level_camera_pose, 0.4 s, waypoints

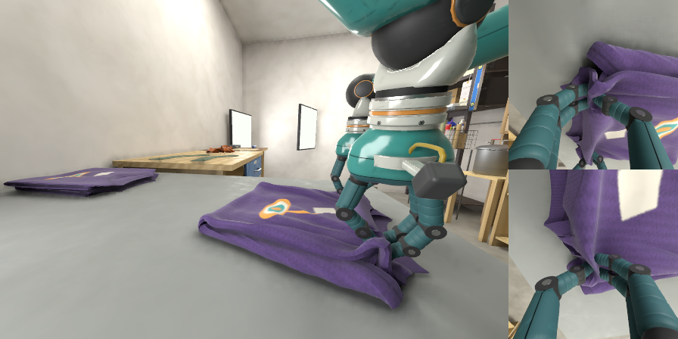R 242 132 406, 1 100 5, -93 -1 36, 0, tips 0 -7 142, 12 9 144, -12 10 144. L 163 131 203, 8 98 16, -93 1 37, 0, tips 0 8 141, 12 -9 145, -12 -10 145. Base. Head -28 10. Camera 167, 0 17 98, 100 0 0
R561533352501600505407499536000t500500500i500500500m500500500 L541533301508598516407501537000t500500500i500500500m500500500 B500500500 E500500

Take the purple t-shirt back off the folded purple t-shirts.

R562535351499600505406497535000t500520488i500483492m500483492 L542534300507598518407500536000t500481488i500519490m500518491 E501500
